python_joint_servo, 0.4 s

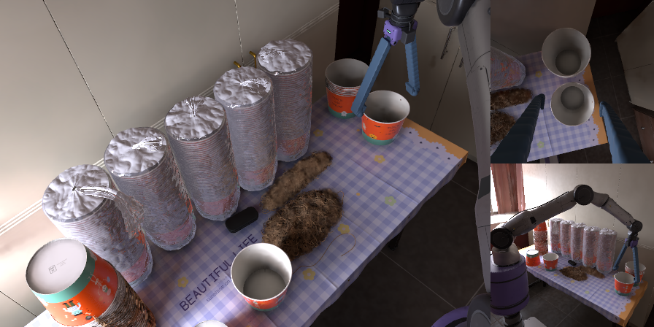R joints 44 58 66 0 56 156, 669 -619 160, -1 0 -100, -34 -94 0, 190. Torso joints 217. Camera 140 375 1181, 52 -36 -78, -67 -73 -10
arm.servo_j([0.768, 1.017, 1.148, -0.006, 0.979, 2.723])
arm.gripper.move(0.190)
torso.move(0.217)

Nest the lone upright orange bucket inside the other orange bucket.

arm.servo_j([0.767, 1.040, 1.171, -0.009, 0.924, 2.726])
